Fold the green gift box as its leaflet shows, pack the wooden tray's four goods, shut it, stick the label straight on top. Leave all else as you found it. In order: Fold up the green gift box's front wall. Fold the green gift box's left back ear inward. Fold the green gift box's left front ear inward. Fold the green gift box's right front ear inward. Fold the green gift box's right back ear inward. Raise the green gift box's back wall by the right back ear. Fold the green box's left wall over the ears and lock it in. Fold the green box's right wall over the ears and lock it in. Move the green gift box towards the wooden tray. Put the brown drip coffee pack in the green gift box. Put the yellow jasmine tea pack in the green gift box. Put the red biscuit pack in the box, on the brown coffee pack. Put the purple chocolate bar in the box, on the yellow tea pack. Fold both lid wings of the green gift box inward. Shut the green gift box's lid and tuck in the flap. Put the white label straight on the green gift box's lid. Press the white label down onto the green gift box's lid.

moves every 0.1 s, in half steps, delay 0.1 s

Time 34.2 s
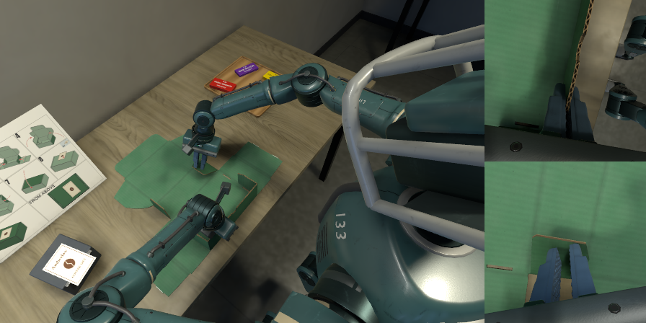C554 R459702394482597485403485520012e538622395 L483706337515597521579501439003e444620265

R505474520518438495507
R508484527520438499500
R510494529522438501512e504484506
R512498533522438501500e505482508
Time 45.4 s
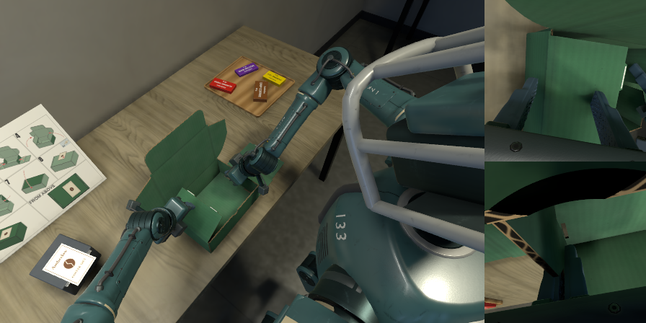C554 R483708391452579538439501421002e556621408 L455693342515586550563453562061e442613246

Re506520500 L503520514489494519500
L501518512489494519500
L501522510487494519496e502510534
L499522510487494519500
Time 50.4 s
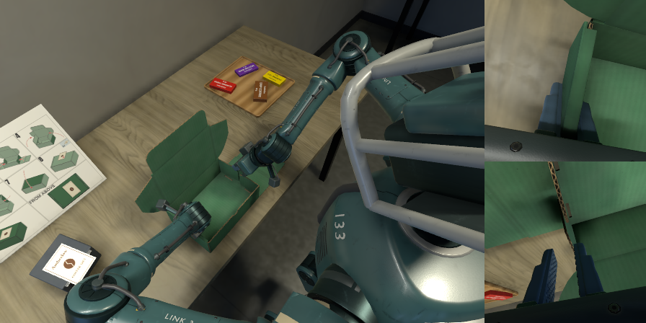C554 R492693388455582536432494427021e565612412 L450713341467591527562500578009e445619269

R521490513466550500497 L500502500502500498500
R521492513462554500500 L500500500502500498500
R519492513462554502485 L500500500504500498500
R519492513462554502500 L500500500504500496500
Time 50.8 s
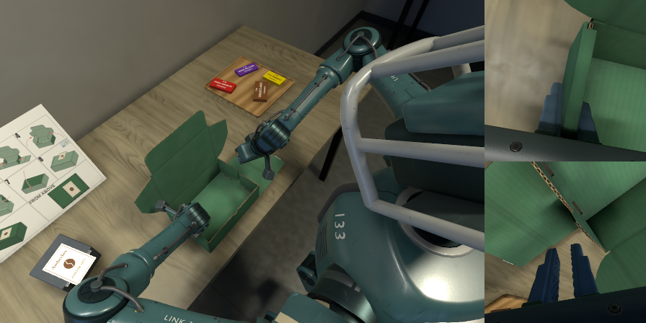C554 R497689390466589529411480458014e571612414 L450713341468591528562498578009e444619268

R521494513464552500500
R521494513464552500500 L500500500502500498500
R521492513464554502500 L500500500502500498500
R521490513464554502500e542504507 L500500500504500498500
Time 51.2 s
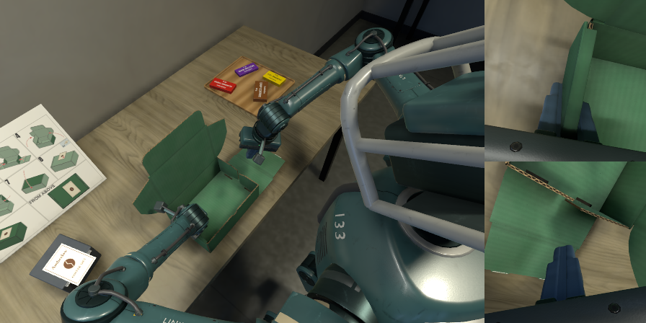C554 R501688393473595516404473502000e579613416 L450713341469591529562496578009e444619267

R521492513464554502500e542504505
R519494513464554502500e544502505 L500500500502500498500
R521496515464554502500 L500500500502500496500
R523496517466554500500 L500500500
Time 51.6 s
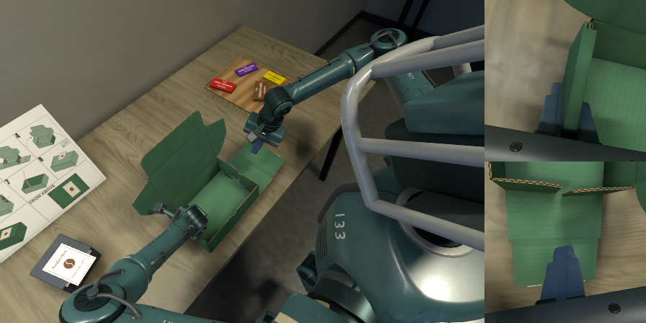C554 R506686395475597500414477546000e588614417 L450713341470590530562494578009e444620266

R525500518466556500500 L500500500504500498500
R525504520466556498500
R525504522466554498500 L500500500502500498500
R527506522466554496500 L500500500502500496500
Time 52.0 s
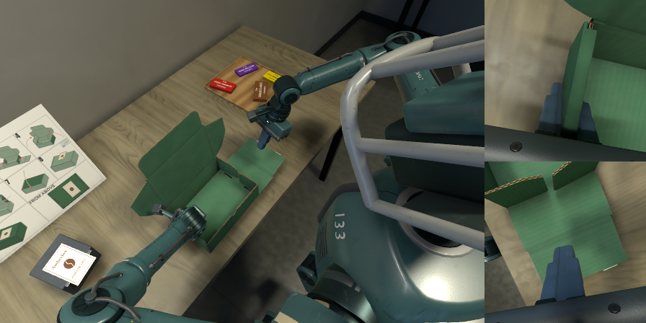C554 R511686399471595487440493580000e598616417 L450713341471590532562492578009e444620265

R527506522466556496500
R525506522466556496500e543502493 L500500498504500498500
R527506522466556496500e539496492 L500500500504500498500
R527506522466556496500e541500491
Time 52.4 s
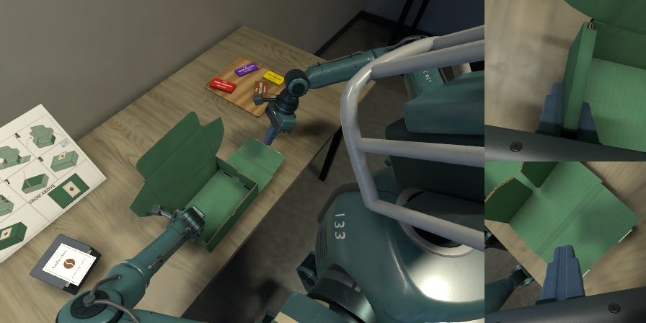C554 R516687403466591476477516596000e607618416 L450713341473590534562490578009e444620263

R524508526468556498500 L500500500502500498500
R524518532468552496500 L500500500502500498500
R522532539468548494500 L502500498504500498500
R517550551467544490500
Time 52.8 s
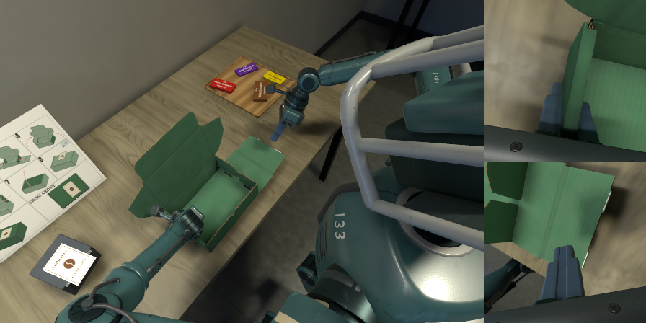C554 R522689409457586471516539591000e615619414 L450713341474590535562488578009e443620262

R511566555469536488500 L500500500502500496500
R502578534478524493500
R493580510488512495500
R494552498
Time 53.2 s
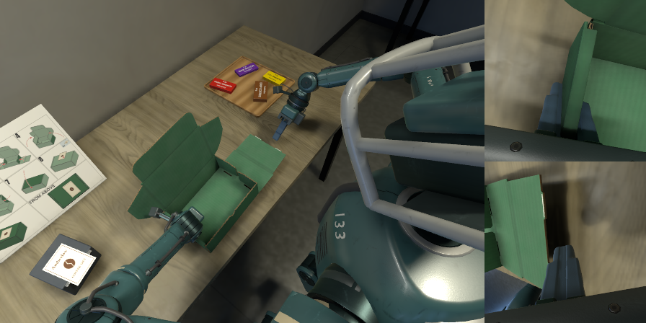C554 R524701419454581465541555573000e612624414 L450713341475590536562486577009e443620261

R498518500500502500500
hold
hold
hold
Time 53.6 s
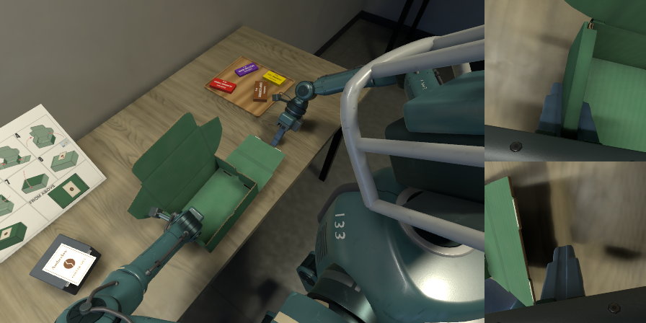C554 R523708419454581464543556571000e609627414 L450713340475590536562486577009e443620261

L500500500502500500500
R500500498
hold
hold
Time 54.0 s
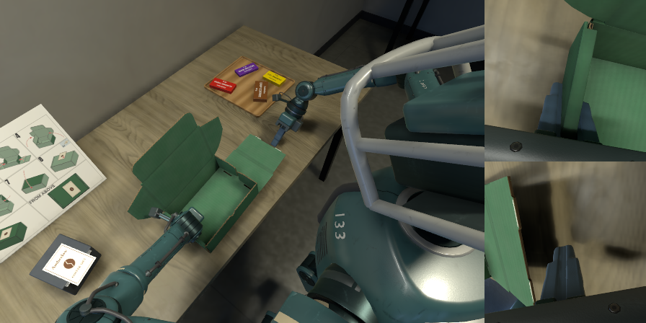C554 R523708418454581464543556571000e609627414 L450713340475590537562486577009e443621261

hold
R485504479e484496505
R470506462
R466484460
R476456470
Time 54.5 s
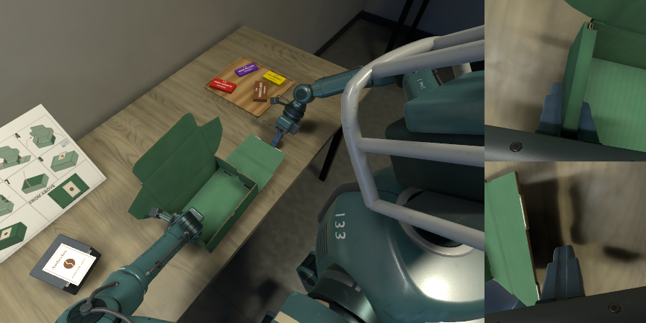C554 R520709415454581464543556571000e607627415 L450713340475590537562486577009e443621261

R481436477502500500500
R480430475502500498500
R472428470504500496500
R468434468506500494500 L502500502500500500500
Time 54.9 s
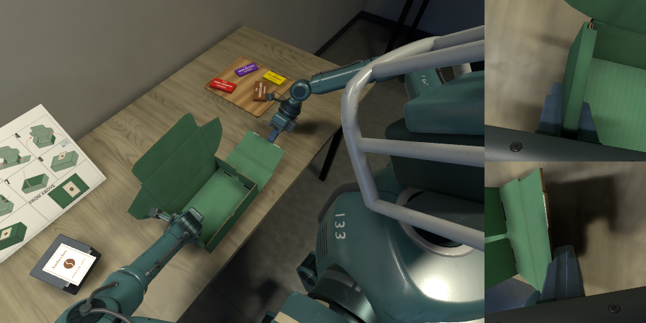C554 R516697409454582465544555572000e607622415 L450713340475590536562486577009e443620261

R466450466506502494500 L502500502498500502500
R466468466504502496512e472480506 L502500502494500506500
R464482464500502500500e466484506 L502500502492502507500
R462486464e470494504 L502500502492502507500
